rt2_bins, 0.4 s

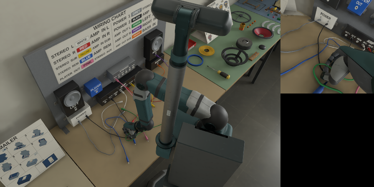R 96 446 -5, -23 12 -97, 46 89 0, 0, tips 18 32 105, 20 49 107, 6 43 73. Base. Camera -579 94 1326, 60 23 -77, 36 -93 0

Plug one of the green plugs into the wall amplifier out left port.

0 125 130 138 128 128 129 254 128 128 128 129 127 128 128 128 129 128 128 128
